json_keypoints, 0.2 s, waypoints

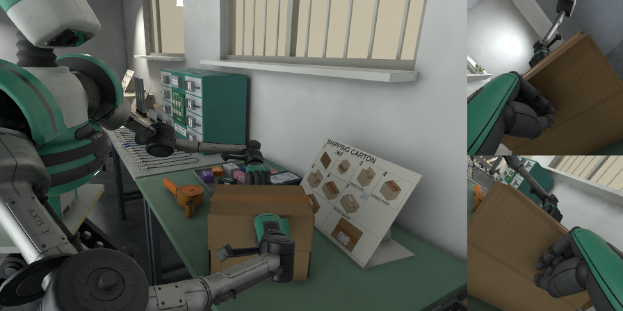R 466 -7 130, 7 58 -81, 8 81 58, 0, tips 15 34 125, 21 53 126, 5 44 122, -12 51 120, -28 53 109. L 484 219 134, -3 -59 -81, 6 81 -59, 0, tips 15 -41 124, 21 -51 126, 4 -49 125, -12 -51 122, -27 -73 112. Base. Camera 322 -665 574, 10 94 -31, 99 -11 1
{"right": {"points": [457.2, -76.2, 227.1, 465.1, -14.7, 123.9, 466.7, 1.5, 135.6], "thumb": [15.2, 34.0, 124.8], "index": [21.2, 53.1, 126.2], "middle": [4.6, 44.4, 121.6], "ring": [-12.0, 51.5, 120.5], "little": [-27.5, 53.3, 109.3]}, "left": {"points": [488.2, 289.7, 231.2, 484.9, 227.4, 128.2, 483.7, 211.3, 139.9], "thumb": [14.6, -40.9, 123.8], "index": [21.0, -50.9, 125.7], "middle": [3.6, -49.2, 124.8], "ring": [-12.1, -50.8, 121.6], "little": [-27.2, -73.5, 112.1]}, "base": [0.0, 0.0, 0.000]}

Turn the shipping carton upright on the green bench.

{"right": {"points": [457.6, -61.8, 223.9, 463.7, -2.0, 119.6, 465.1, 14.4, 131.0], "thumb": [15.2, 40.0, 124.8], "index": [21.2, 50.4, 125.8], "middle": [4.4, 50.4, 125.6], "ring": [-12.1, 50.7, 121.1], "little": [-27.4, 53.2, 109.3]}, "left": {"points": [488.4, 275.4, 223.8, 482.1, 214.5, 120.1, 480.5, 198.2, 131.7], "thumb": [15.0, -44.1, 122.8], "index": [20.9, -47.6, 124.5], "middle": [3.7, -48.7, 124.6], "ring": [-12.1, -50.9, 121.7], "little": [-27.5, -90.4, 109.0]}, "base": [-0.1, 0.0, 0.000]}
